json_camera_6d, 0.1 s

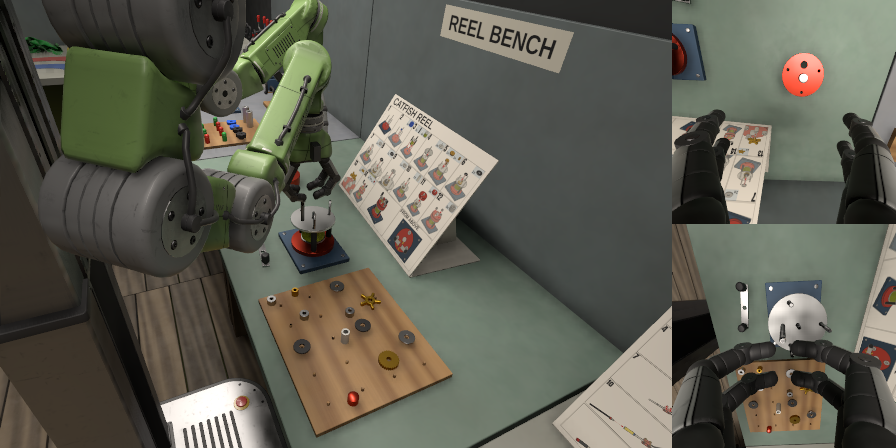R -61 -58 821, -5 81 58, 91 -20 36, 14, tips 18 -15 130, 18 15 131, -18 15 131, -18 -15 131. L -77 -276 1063, -5 82 57, -43 -53 72, 126, tips 18 74 147, 18 -74 147, -18 -74 147, -18 74 147. Base. Camera 588, 6 -82 -57
{"right": {"position": [-0.061, -0.058, 0.821], "rotation": [-0.407, -0.548, 0.731, 0.912, -0.200, 0.358], "gripper": 0.014, "thumb": [0.018, -0.015, 0.130], "index": [0.018, 0.015, 0.131], "middle": [-0.018, 0.015, 0.131], "ring": [-0.018, -0.015, 0.131]}, "left": {"position": [-0.077, -0.276, 1.063], "rotation": [-0.899, 0.212, -0.383, -0.435, -0.534, 0.725], "gripper": 0.126, "thumb": [0.018, 0.074, 0.147], "index": [0.018, -0.074, 0.147], "middle": [-0.018, -0.074, 0.147], "ring": [-0.018, 0.074, 0.147]}, "base": [0.000, 0.000, 0.000]}

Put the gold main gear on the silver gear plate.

{"right": {"position": [-0.060, -0.061, 0.819], "rotation": [-0.406, -0.544, 0.735, 0.912, -0.188, 0.365], "gripper": 0.014, "thumb": [0.018, -0.016, 0.130], "index": [0.018, 0.015, 0.130], "middle": [-0.018, 0.015, 0.131], "ring": [-0.018, -0.015, 0.131]}, "left": {"position": [-0.077, -0.276, 1.063], "rotation": [-0.899, 0.212, -0.383, -0.435, -0.536, 0.724], "gripper": 0.126, "thumb": [0.018, 0.074, 0.147], "index": [0.018, -0.074, 0.147], "middle": [-0.018, -0.074, 0.147], "ring": [-0.018, 0.074, 0.147]}, "base": [0.000, 0.000, 0.000]}
